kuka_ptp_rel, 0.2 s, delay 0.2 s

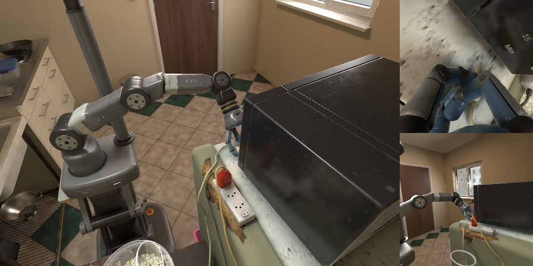R joints -79 58 38 -48 72 170, 288 540 12, 74 10 -66, 17 -99 4, 28, tips 0 5 113, -18 0 76, 0 47 124, 10 0 96. Torso joints 279. Camera 722 244 537, -71 23 -67, 35 94 -5

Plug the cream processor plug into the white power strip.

PTP_REL {A1 -0.09, A2 -4.63, A3 6.64, A4 -0.54, A5 -1.54, A6 -6.99}
GRIP(13.3)
SET_thumb({thumb_x 0.0, thumb_y 5.1, thumb_z -6.7})
